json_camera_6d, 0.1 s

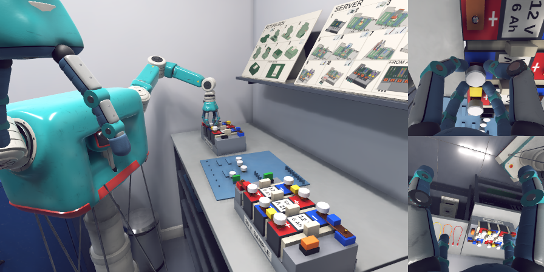R -143 4 221, 6 94 33, 27 -33 90, 126, tips 0 -73 123, 72 0 123, 0 72 123, -72 0 123. L 39 -67 1271, 6 94 33, 48 -32 82, 32, tips 0 23 123, 23 0 123, 0 -23 124, -22 0 123. Base. Camera 1341, -7 -94 -32
{"right": {"position": [-0.143, 0.004, 0.221], "rotation": [-0.961, -0.035, 0.273, 0.269, -0.331, 0.905], "gripper": 0.126, "thumb": [0.000, -0.073, 0.123], "index": [0.072, 0.000, 0.123], "middle": [0.000, 0.072, 0.123], "ring": [-0.072, 0.000, 0.123]}, "left": {"position": [0.039, -0.067, 1.271], "rotation": [-0.873, -0.108, 0.476, 0.484, -0.317, 0.815], "gripper": 0.032, "thumb": [0.000, 0.023, 0.123], "index": [0.023, 0.000, 0.123], "middle": [0.000, -0.023, 0.124], "ring": [-0.022, 0.000, 0.123]}, "base": [0.000, 0.000, 0.000]}

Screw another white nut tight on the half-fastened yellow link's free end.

{"right": {"position": [-0.146, 0.004, 0.220], "rotation": [-0.961, -0.033, 0.274, 0.269, -0.332, 0.904], "gripper": 0.126, "thumb": [0.000, -0.073, 0.123], "index": [0.072, 0.000, 0.123], "middle": [0.000, 0.072, 0.123], "ring": [-0.072, 0.000, 0.123]}, "left": {"position": [0.038, -0.068, 1.271], "rotation": [-0.998, 0.068, 0.001, -0.022, -0.333, 0.943], "gripper": 0.032, "thumb": [0.000, 0.023, 0.123], "index": [0.023, 0.000, 0.123], "middle": [0.000, -0.023, 0.124], "ring": [-0.023, 0.000, 0.123]}, "base": [0.000, 0.000, 0.000]}
